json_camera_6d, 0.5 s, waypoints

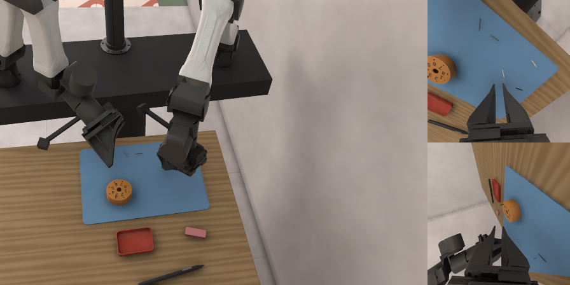R -249 47 1040, 65 75 -9, -11 21 97, 14. L -117 54 1098, -12 68 72, 58 -54 61, 16. Camera 1732, 14 -63 -77
{"right": {"position": [-0.249, 0.047, 1.040], "rotation": [-0.753, 0.620, -0.219, -0.107, 0.213, 0.971], "gripper": 0.014}, "left": {"position": [-0.117, 0.054, 1.098], "rotation": [-0.806, -0.493, 0.329, 0.580, -0.543, 0.608], "gripper": 0.016}}

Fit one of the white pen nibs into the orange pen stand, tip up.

{"right": {"position": [-0.251, 0.045, 1.043], "rotation": [-0.721, 0.626, -0.296, -0.145, 0.282, 0.948], "gripper": 0.014}, "left": {"position": [-0.119, 0.055, 1.115], "rotation": [-0.846, -0.461, 0.269, 0.518, -0.592, 0.617], "gripper": 0.016}}
